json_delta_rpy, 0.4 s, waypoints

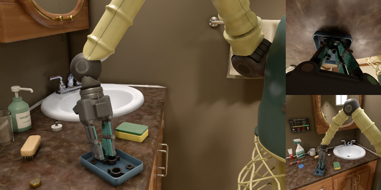R 710 -251 34, 1 36 -93, -100 2 -1, 23. Camera 1003 316 397, -57 -76 -31, -80 60 1

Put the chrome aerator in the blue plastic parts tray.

{"arm": {"position": {"x": -0.2, "y": 1.2, "z": -0.3}, "grip": 0.30}}
